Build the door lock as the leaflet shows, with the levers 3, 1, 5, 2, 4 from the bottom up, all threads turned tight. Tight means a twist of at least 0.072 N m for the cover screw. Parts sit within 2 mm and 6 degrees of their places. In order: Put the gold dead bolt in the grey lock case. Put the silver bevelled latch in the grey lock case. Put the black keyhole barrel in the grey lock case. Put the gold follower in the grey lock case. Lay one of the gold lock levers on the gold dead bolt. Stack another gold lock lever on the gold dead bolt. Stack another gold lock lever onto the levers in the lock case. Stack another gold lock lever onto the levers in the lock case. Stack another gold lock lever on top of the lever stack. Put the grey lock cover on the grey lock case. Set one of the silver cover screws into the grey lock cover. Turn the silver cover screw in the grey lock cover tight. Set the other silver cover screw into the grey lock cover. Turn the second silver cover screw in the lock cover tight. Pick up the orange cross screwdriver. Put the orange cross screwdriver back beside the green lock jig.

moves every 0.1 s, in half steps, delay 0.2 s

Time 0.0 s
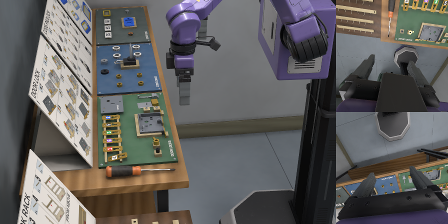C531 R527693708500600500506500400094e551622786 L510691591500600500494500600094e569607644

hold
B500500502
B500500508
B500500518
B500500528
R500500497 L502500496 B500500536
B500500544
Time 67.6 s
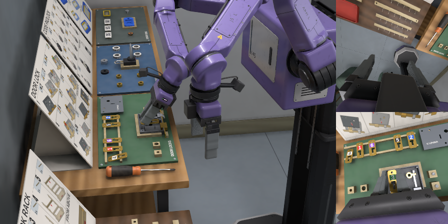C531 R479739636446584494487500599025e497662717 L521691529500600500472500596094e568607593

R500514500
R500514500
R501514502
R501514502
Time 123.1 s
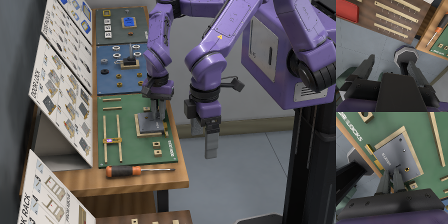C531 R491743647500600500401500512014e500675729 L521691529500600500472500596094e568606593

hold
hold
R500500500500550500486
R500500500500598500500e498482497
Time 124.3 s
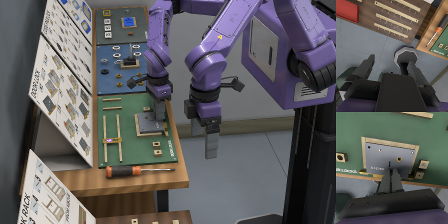C531 R491743647500600500467500594008e499670728 L521691529500600500472500596094e568606593

R498500501500650500500
R498500501501650502500e500474490
R498500501501650502500
R500500503500650500500e501468489
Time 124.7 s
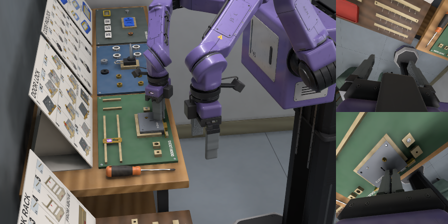C531 R491743647500600499552501585008e499664727 L522691529500600500472500596094e567606593

R500500503500650500500e502464486
R500500503500650500500e502470486
R500500503502650499500
R500500503500650500500e503464482
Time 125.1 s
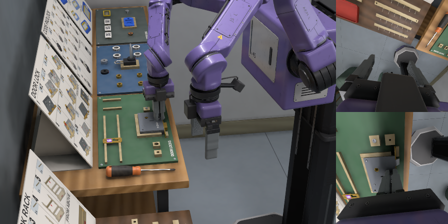C531 R491743647499600499599501513008e499659725 L521691529500600500472500596094e568606593

R500500503500650500500
R501500502500650500500e505462481
R501500502500650500500
R501500502500650500500e507462477
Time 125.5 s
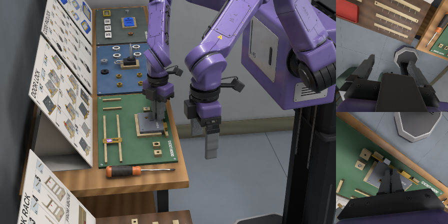C531 R491743647499600500573500431008e500653722 L521691529500600500472500596094e568606593

R501500502500650500500
R501500502500650500500e512460473
R501500502500650500500
R501500502500642500500e514460469
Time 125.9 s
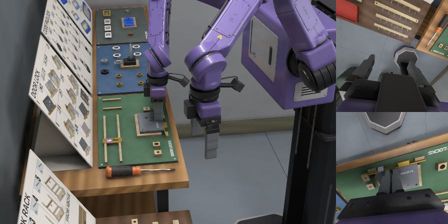C531 R490743647499600500492500400008e501645718 L521691529500600500472500596094e568606593

R501500502500602500500
hold
R501500502500516500500
hold
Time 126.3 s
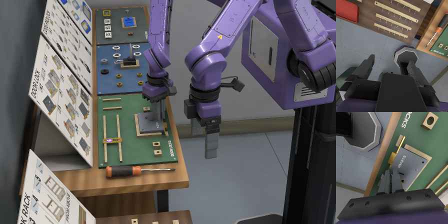C531 R491743647500600500421500438008e503638713 L521691529500600500472500596094e568606593

hold
R500500500500450500510e493518513
R502500499500400500506
R500500500499360498500e485548535
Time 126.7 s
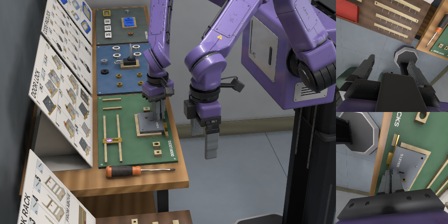C531 R491743647500600500417500444008e504638713 L521691529500600500472500596094e568606593

R500500500500352500500e486550534
R498500501500350500500
R500500500500350500500e490544526
R500500500502350499500e491542520
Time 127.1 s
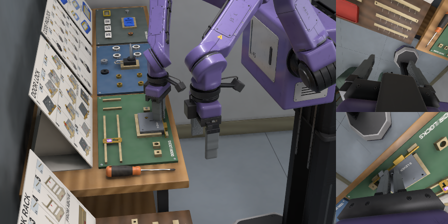C531 R491743647500600500470500405014e502644718 L521691529500600500472500596094e568606593

R500500500502350499500
R500500500500350500500e494540518
R500500500500350500500
R500500500500350500500e497538518
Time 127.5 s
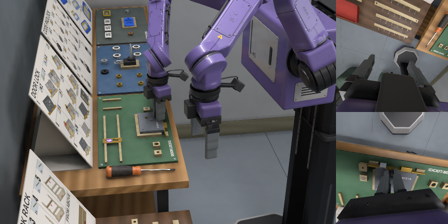C531 R491743647500600500555500417014e500651722 L521691529500600500472500596094e568606593

R500500500500350500500e497538515
R500500500500350500500
R500500500500350500500e498536514
R500502500500350500500
